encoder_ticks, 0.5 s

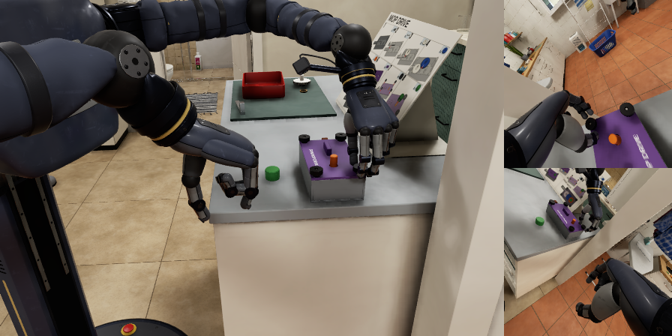R joints 100 54 -95 127 77 -56 32, 452 -107 1006, 0 0 -100, 69 72 0, 27, tips 15 17 124, 15 75 125, 6 43 74, -10 41 66, -21 39 59. L joints 94 48 -100 90 105 -48 -21, 591 174 951, 0 1 -100, -54 84 1, 32, tips 15 -23 124, 24 -70 126, 7 -70 125, -10 -40 66, -22 -39 59. Torso joints 672. Base. Camera 655 -510 1286, -33 83 -45, 93 35 -4
3182,2666,964,3491,2928,1410,2411,27,15,17,124,15,75,125,6,43,74,-10,41,66,-21,39,59,3112,2596,914,3073,3242,1499,1804,32,15,-23,124,24,-70,126,7,-70,125,-10,-40,66,-22,-39,59,672,0,0,2048

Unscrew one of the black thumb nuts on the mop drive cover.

3181,2665,962,3491,2925,1412,2413,27,15,18,124,15,75,125,6,43,73,-10,41,66,-21,38,59,2996,2526,1092,2902,3367,1264,1380,32,15,-24,124,24,-70,125,7,-70,125,-10,-40,66,-21,-39,59,674,0,0,2048
